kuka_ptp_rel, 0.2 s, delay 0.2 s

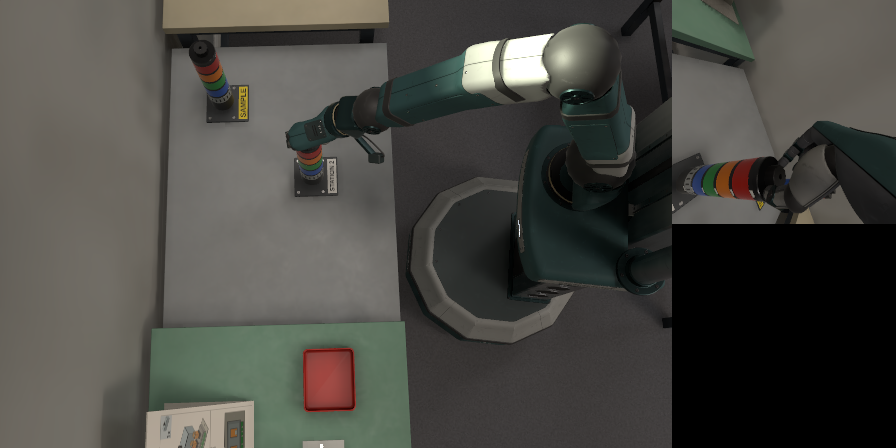R joints 3 20 121 -3 -34, 594 -37 289, 15 -34 -93, 92 39 0, 18, tips 15 23 124, 16 68 126, 6 43 74. Torso joints 709. Base. Camera 482 402 1478, 3 -22 -98, -99 -11 0

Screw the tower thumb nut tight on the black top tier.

PTP_REL {A1 0.02, A2 -0.05, A3 0.05, A4 -0.01, A5 -0.01}
GRIP(0.0)
SET_thumb({thumb_x 2.9, thumb_y 31.4, thumb_z -9.8})
SET_index({index_x 4.8, index_y -24.5, index_z -11.5})
SET_middle({middle_x 0.0, middle_y 0.0, middle_z -3.1})
